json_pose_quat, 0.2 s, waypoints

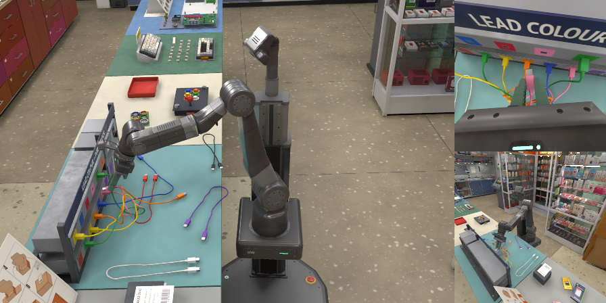R 207 -567 170, 16 -46 -87, -94 -33 0, 15. Base. Camera 1596 -13 1228, -83 -8 -54, -8 100 -3
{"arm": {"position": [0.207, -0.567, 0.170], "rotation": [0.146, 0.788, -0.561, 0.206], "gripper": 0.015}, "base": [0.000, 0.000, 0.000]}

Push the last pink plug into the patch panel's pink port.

{"arm": {"position": [0.196, -0.589, 0.167], "rotation": [0.167, 0.723, -0.644, 0.188], "gripper": 0.000}}
